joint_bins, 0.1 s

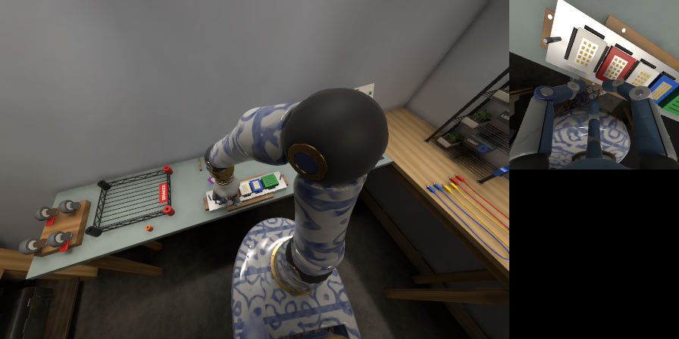R joints -28 8 9 132 -3 40 123, 313 189 72, 1 -1 -100, 12 -99 1, 30, tips 0 -23 147, 20 11 147, -20 11 146. Torso joints 518. Base. Camera 12 140 672, 57 -9 -81, -15 -99 0

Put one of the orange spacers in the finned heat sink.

119 134 132 120 126 130 144 54 128 128 128 128 128 128 128 128 128 128 128 128 128
